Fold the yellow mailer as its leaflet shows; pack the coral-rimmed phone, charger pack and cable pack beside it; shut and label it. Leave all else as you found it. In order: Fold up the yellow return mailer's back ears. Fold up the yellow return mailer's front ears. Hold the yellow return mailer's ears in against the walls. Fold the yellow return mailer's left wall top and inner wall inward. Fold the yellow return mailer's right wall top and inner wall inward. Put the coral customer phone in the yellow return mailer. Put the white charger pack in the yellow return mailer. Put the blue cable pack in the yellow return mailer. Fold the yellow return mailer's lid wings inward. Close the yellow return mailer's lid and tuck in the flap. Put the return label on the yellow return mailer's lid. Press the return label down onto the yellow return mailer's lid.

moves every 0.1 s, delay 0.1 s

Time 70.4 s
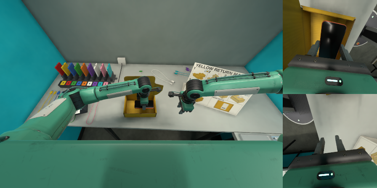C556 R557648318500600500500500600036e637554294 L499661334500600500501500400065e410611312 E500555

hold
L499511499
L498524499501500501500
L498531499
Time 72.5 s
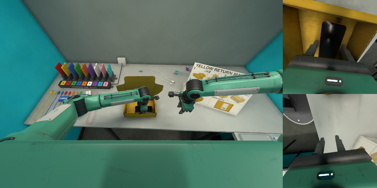C556 R557648318500600500500500600036e637554294 L499682334499600501501501400074e412618307 E500555

L499491500
L499477500
L499465499
L499459498
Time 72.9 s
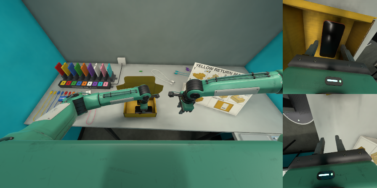C556 R557648318500600500500500600036e637554294 L499676334499600501501501400074e411617308 E500555

L495459499500501500500
L487462499499503500500e487481509
L473473499499507500500
L458487499500511500500
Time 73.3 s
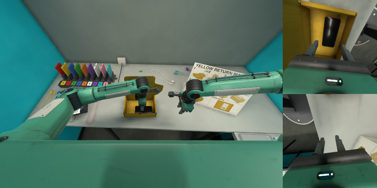C556 R557648318500600500500500600036e637554294 L495660334499600500498500400074e407610312 E500555

L448497499500513500500
L446500498500513500500
L446500498500514500500
L447499498500514500500
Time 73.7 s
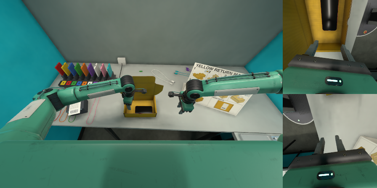C556 R557648318500600500500500600036e638554294 L474658334499600500479500402074e389605307 E500555

L448499499500514500500
L448499499500513500500
L446499499500513500500
L447498500500514500500
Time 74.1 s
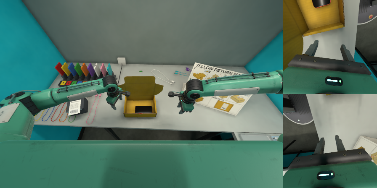C556 R557648318500600500500500600036e638554294 L451658333500600500459500409074e370597296 E500555

L448496504500514500500
L450493509500514500500
L453488515500514500500
L455484521500515500500
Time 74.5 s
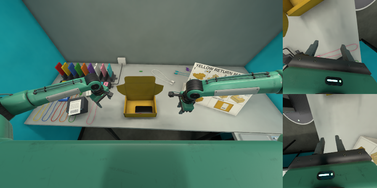C556 R557648318500600500500500600036e638554294 L429656336500600500440500420074e355589285 E500555

L458484526500515501500e490481494
L460485530500514501500e494483499
L461492531500514500500
L461500531501515500500
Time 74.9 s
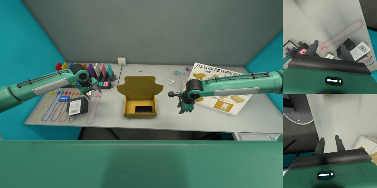C556 R557648318500600500500500600036e638554294 L411650348500600500425500434074e350580280 E500555

L462509530501515500500
L463517528501515500500
L465523527500514501500
L466525527500513501500
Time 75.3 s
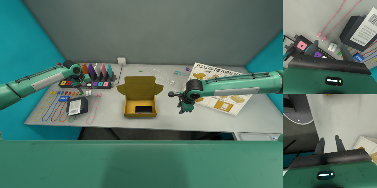C556 R557648318500600500500500600036e638554294 L394655361500600500412500453074e350580281 E500555

L471523524501512500500
L477518519501510500500
L485511512501507501500
L494505504
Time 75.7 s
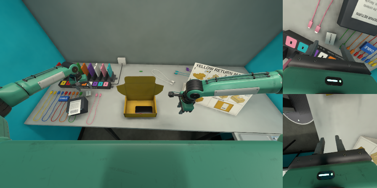C556 R557648318500600500500500600036e638554294 L382664371500600500405500468074e354584285 E500555

hold
hold
hold
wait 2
L501499499
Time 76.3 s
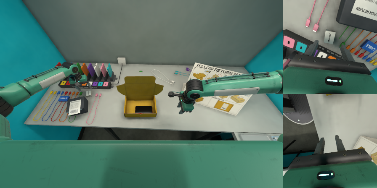C556 R557648318500600500500500600036e638554294 L381665372499600500405500469074e355584286 E500555

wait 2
L501498499
hold
L501501499500500500488
L502512497500499499500
L504524495
L503528496
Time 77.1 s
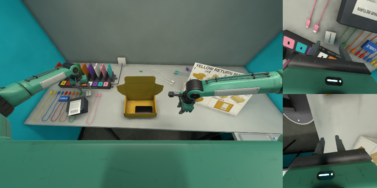C556 R557648318500600500500500600036e638554294 L382667372500600500405500469062e355585286 E500555

L502527498e509510507
L501523498
L501516499
L500509499
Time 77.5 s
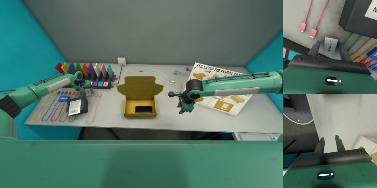C556 R557648318500600500500500600036e638554294 L383679371500600500405500468062e358590288 E500555

L500502499
hold
hold
hold
L500499499500500500474
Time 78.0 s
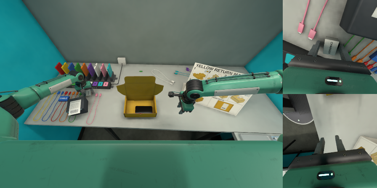C556 R557648318500600500500500600036e638554294 L383681371500600500405500468062e359591288 E500555

hold
hold
hold
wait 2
L501484499500497500500
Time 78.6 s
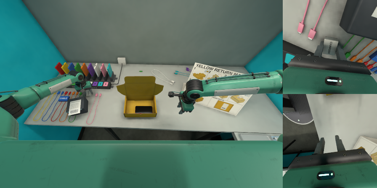C556 R557648318500600500500500600036e638554294 L382681371500600500405500468039e359591288 E500555

L501469499500494500500
L502457499500491500500
L506453497500488500500
L513458492500484500500
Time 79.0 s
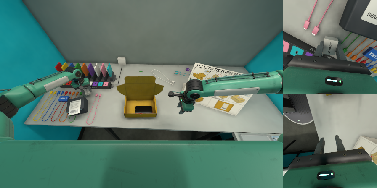C556 R557648318500600500500500600036e638554294 L383670371500600500408500461039e356587286 E500555

L521469487499482500500
L530482480499482500500
L536493475500482500500e498498498
L539498473500481500500
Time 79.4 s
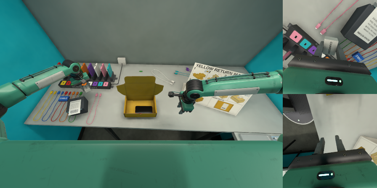C556 R557648318500600500500500600036e638554294 L391657365500600500421500439039e353582283 E500555

L540499473500481500500
L540499473499482500500
L540499473499482499500
L540498474500481499500
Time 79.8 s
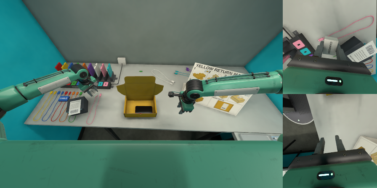C556 R557648318500600500500500600036e638554294 L409657354500600500441500419039e352584283 E500555

L540499474500481500500
L543500473499481500500
L546500475499482500500
L549500479499483500500e521514520
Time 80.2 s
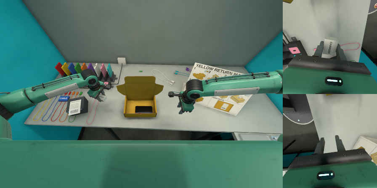C556 R557648318500600500500500600036e638554294 L426657343500600500466500406039e356588285 E500555

L551501484500485500500
L553502490500488500500
L554504494500490500500
L554504499500491500500
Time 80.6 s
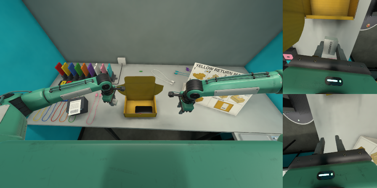C556 R557648318500600500500500600036e638554294 L448658336500600500488500401039e366596294 E500555

L552504500500493499500
L544503501500495499500
L532502500500496500500
L517500500
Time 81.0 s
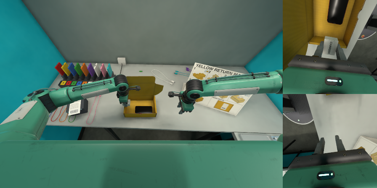C556 R557648318500600500500500600036e637554294 L472660337500600500500500400039e386604305 E500555

hold
L499499499
hold
hold
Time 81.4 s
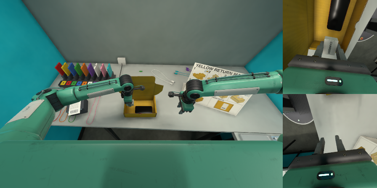C556 R557648318500600500500500600036e638554294 L475660337500600500501500400039e388605306 E500555

hold
L499499499
hold
hold
L499499499
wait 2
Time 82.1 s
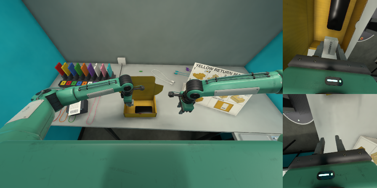C556 R557648318500600500500500600036e637554294 L474660337500600500501500400039e387605306 E500555

L499516498
L499532498
L499539498e505512495
L499537499
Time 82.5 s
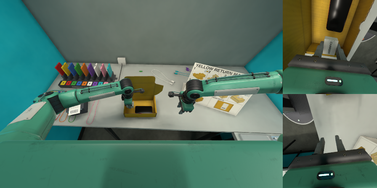C556 R557648318500600500500500600036e637554294 L474669337500600500501500400039e388607304 E500555

L499528499
L499518499
L500509499
L500502499
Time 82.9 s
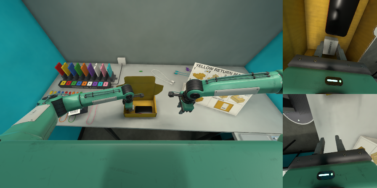C556 R557648318500600500500500600036e637554294 L474681337500600500501500400039e389611302 E500555

hold
hold
L499499499500499500540
L499499499500499500540
L500499499500500500537
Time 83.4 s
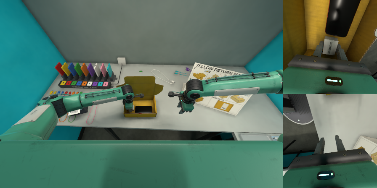C556 R557648318500600500500500600036e637554294 L474681337500600500501500400054e390612302 E500555

L500499499
L500496499
L499483499
L499468500
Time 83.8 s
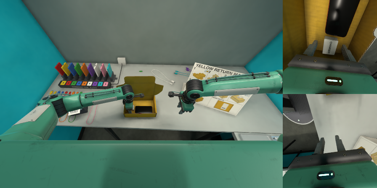C556 R557648318500600500500500600036e637554294 L474678336500600500501500400079e389611303 E500555

L499459500
L497457499500499500500
L483464499500495499500
L467474498500491499500
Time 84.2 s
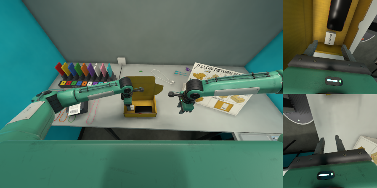C556 R557648318500600500500500600036e637554294 L473663337500600501503501400079e387606305 E500555

L454486497500486499500
L447494497500484498500
L445498498500484498500e457485468
L445498500501484498500e461483468
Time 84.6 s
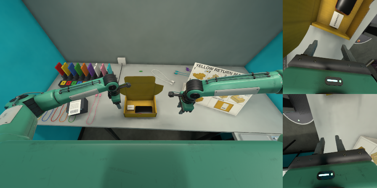C556 R557648318500600500500500600036e638554294 L453657336503600501523500403079e371601296 E500555

L445498503501483498500e464483467
L445497505501483498500
L445497507501483499500
L444497509501483499500
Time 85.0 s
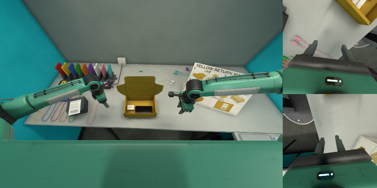C556 R557648318500600500500500600036e638554294 L430657338505600504547501412079e355593281 E500555

L446497510502483498500
L447496511502484499500
L446496513502483499500
L446497512502483499500
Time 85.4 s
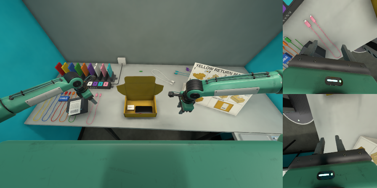C556 R557648318500600500500500600036e638554294 L406655342506600507568501426079e346586269 E500555

L446496512502483499500
L446496512502483499500e492485488
L446496512502483499500
L448496512502483499500
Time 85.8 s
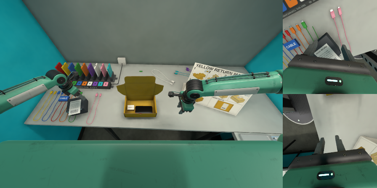C556 R557648318500600500500500600036e638554294 L379654349506599512586501449079e340578259 E500555

L448497511502483499500
L447498510502483499500
L446503508502483499500
L447510506502483499500
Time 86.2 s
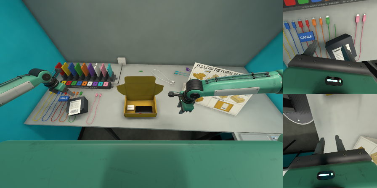C556 R557648318500600500500500600036e638554294 L359653353505599516595500470079e339576257 E500555

L451519501502483500500
L456524498503483500500
L464522496502486501500
L474516496501490501500
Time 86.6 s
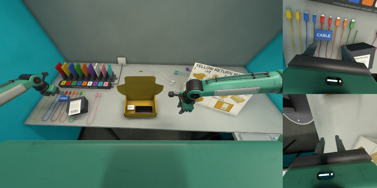C556 R557648318500600500500500600036e638554294 L338662354502598520600499495079e339577255 E500555

L487509498
L497502499
hold
hold
hold
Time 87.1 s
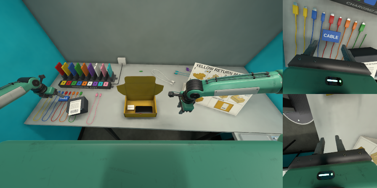C556 R557648318500600500500500600036e638554294 L333666353500598520600500501079e340579256 E500555

hold
L502498498
hold
L502498499
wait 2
L501511503501499500512
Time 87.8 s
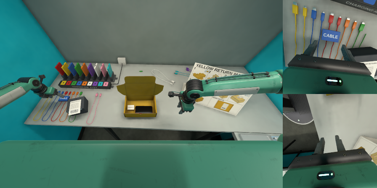C556 R557648318500600500500500600036e638554294 L333666353500598520600500501079e340579255 E500555

L501523507
L502527507e509515516
L501524505
L501520503
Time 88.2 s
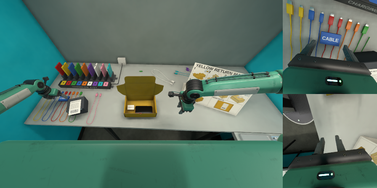C556 R557648318500600500500500600036e638554294 L333674356500598521600500502091e342584259 E500555

L501516502
L501508501
hold
hold
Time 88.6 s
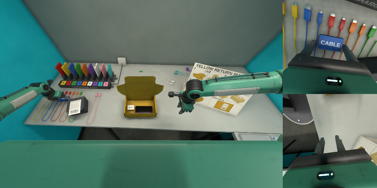C556 R557648318500600500500500600036e638554294 L333681357500598521600500502091e344588263 E500555

hold
L501498499500500500480
hold
hold
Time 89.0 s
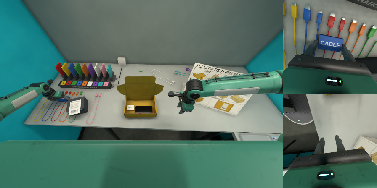C556 R557648318500600500500500600036e638554294 L333681357500598521600500502074e344588263 E500555

hold
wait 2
L500488499
L500478499
L501473499
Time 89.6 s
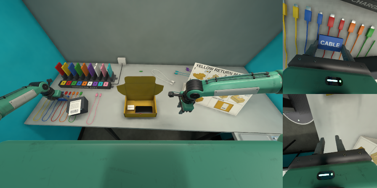C556 R557648318500600500500500600036e638554294 L333678357500598521600500502074e344587262 E500555

L501473499
L501482500
L500493499
hold
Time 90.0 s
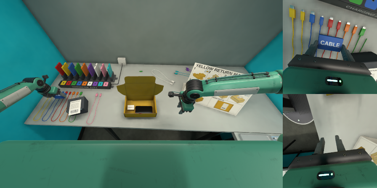C556 R557648318500600500500500600036e638554294 L333670358500598521600500502074e342583260 E500555

hold
L508485497
L517470495
L525461492
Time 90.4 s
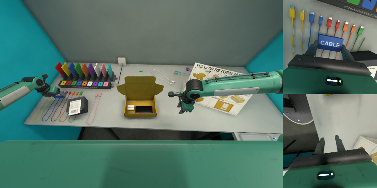C556 R557648318500600500500500600036e638554294 L335666357500598521600500502074e341581258 E500555

L533461490
L543471490
L551485490
L555495489
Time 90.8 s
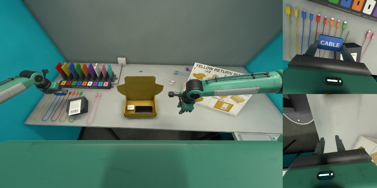C556 R557648318500600500500500600036e638554294 L351653353499598521600500502074e338574253 E500555

L555499489
L556501489e503505509
L555501489
L555500489
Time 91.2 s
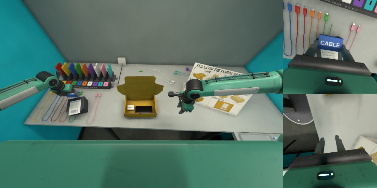C556 R557648318500600500500500600036e638554294 L375653348499598521600500502074e339575254 E500555

L555501489
L555501489
L555501489
L555501489
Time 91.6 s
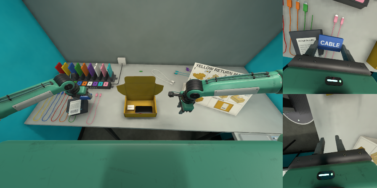C556 R557648318500600500500500600036e638554294 L398654344499598521600500502074e341581260 E500555

L556502489
L556502490e520523528
L555502491e523522530
L555501493
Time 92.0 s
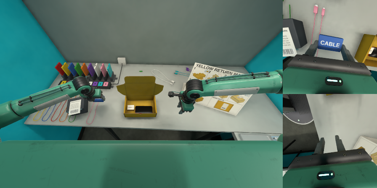C556 R557648318500600500500500600036e638554294 L422655340499598521600500502074e348591271 E500555

L555502495
L557502497500501499500
L556503499
L555503501
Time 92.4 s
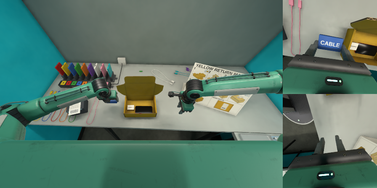C556 R557648318500600500500500600036e638554294 L446656339500598521600500502074e362602284 E500555

L554503503e545518531
L555503504500500500500e547515530
L555504504e549515527
L554504504e550514523
